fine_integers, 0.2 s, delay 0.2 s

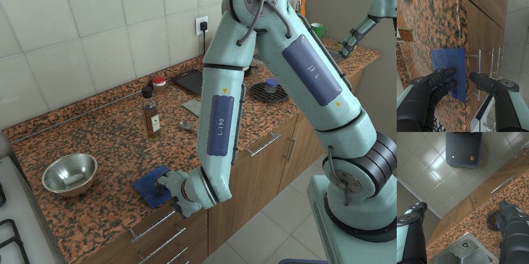R 531 23 297, 0 0 -100, 0 100 0, 152, tips 0 -92 177, 15 90 178, -15 90 178. L 119 674 9, 45 45 -77, -54 -55 -64, 28, tips 0 26 176, 15 -24 178, -15 -24 178. Camera -369 538 658, 77 7 -63, 7 -100 -2
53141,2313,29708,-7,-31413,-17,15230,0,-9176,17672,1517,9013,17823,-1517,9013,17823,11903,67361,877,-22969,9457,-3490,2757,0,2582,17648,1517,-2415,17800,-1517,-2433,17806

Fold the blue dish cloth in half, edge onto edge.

53134,2306,29712,-9,-31413,-21,15230,0,-9174,17672,1517,9011,17824,-1517,9011,17824,11924,67367,1093,-22938,9444,-3484,1179,0,1742,17645,1517,-1595,17802,-1517,-1613,17808
